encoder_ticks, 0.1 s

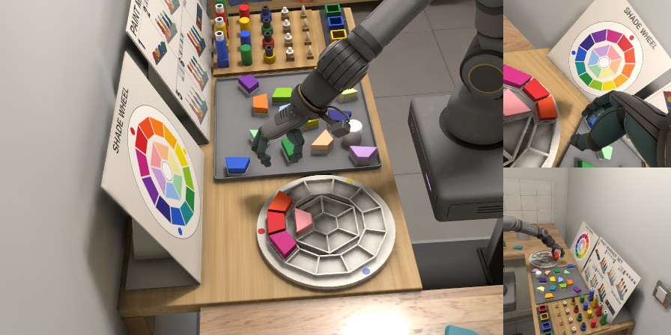R joints 30 4 57 117 -38 31 54, 465 155 85, 0 0 -100, 100 0 0, 35, tips 13 16 105, 18 63 106, 3 63 105. Torso joints 538. Base. Camera 468 880 865, 5 -67 -74, -100 2 -8
2388,2099,2693,3384,1616,2404,2657,35,13,16,105,18,63,106,3,63,105,538,0,0,2048

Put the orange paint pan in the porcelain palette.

2466,1993,2588,3456,1952,2317,2256,35,13,16,105,18,63,106,3,62,105,538,0,0,2048
